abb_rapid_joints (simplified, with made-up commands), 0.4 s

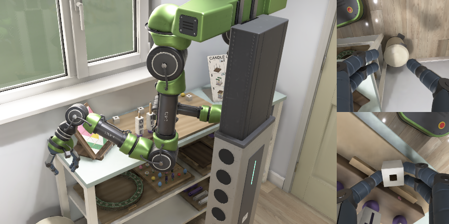R joints -26 -11 104 -40 -89 -97, 396 -142 50, 0 0 -100, -53 85 0, 27, tips 0 -22 145, 12 22 146, -12 22 147. L joints 31 -5 124 -23 -85 -149, 386 451 200, 0 0 -100, 39 92 0, 43, tips 0 31 145, 12 -30 146, -12 -30 146. Torso joints 686. Base. Camera -581 1053 1075, 54 -68 -49, -78 -63 3
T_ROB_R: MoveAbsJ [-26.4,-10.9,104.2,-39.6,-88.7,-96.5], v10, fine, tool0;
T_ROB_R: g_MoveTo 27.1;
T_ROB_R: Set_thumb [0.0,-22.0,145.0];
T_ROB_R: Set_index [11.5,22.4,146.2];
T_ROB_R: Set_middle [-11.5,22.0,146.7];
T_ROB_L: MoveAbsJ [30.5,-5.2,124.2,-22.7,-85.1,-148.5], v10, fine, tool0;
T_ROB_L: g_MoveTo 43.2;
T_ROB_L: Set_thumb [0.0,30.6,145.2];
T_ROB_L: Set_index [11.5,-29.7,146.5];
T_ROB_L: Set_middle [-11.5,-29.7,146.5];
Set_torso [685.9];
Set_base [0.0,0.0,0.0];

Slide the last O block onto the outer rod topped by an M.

T_ROB_R: MoveAbsJ [-25.0,-13.0,115.6,-38.7,-91.6,-107.8], v150, fine, tool0;
T_ROB_R: g_MoveTo 11.0;
T_ROB_R: Set_thumb [0.0,-6.1,138.5];
T_ROB_R: Set_index [11.5,9.4,142.2];
T_ROB_R: Set_middle [-11.5,8.0,141.7];
T_ROB_L: g_MoveTo 43.5;
T_ROB_L: Set_thumb [0.0,31.0,145.9];
T_ROB_L: Set_index [11.5,-29.1,146.9];
T_ROB_L: Set_middle [-11.5,-29.1,146.9];
Set_base [0.1,0.1,0.0];
